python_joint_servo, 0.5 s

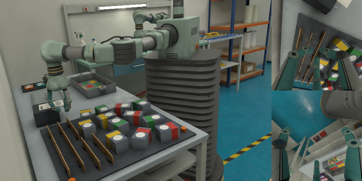R joints 100 48 -82 126 -117 121 133, 384 -202 200, 0 0 -100, 10 100 0, 142, tips 0 -82 147, 71 41 147, -71 41 147. L joints 97 93 -94 79 -128 114 -122, 314 682 116, 0 -1 -100, 35 -94 1, 23, tips 0 20 147, 17 -10 147, -17 -10 147. Torso joints 316. Base. Camera -382 1279 478, 46 -82 -34, -88 -47 -8
right.servo_j([1.744, 0.841, -1.437, 2.200, -2.047, 2.111, 2.329])
right.gripper.move(0.142)
right.move_thumb(0.000, -0.082, 0.147)
right.move_index(0.071, 0.041, 0.147)
right.move_middle(-0.071, 0.041, 0.147)
left.servo_j([1.694, 1.628, -1.638, 1.372, -2.235, 1.986, -2.123])
left.gripper.move(0.023)
left.move_thumb(0.000, 0.020, 0.147)
left.move_index(0.017, -0.010, 0.147)
left.move_middle(-0.017, -0.010, 0.147)
torso.move(0.316)
base.move(0.000, 0.000, 0.000)

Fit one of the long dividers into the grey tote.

right.servo_j([1.744, 0.841, -1.438, 2.199, -2.047, 2.111, 2.327])
left.servo_j([1.620, 1.627, -1.610, 0.859, -2.192, 1.919, -2.473])
left.gripper.move(0.024)
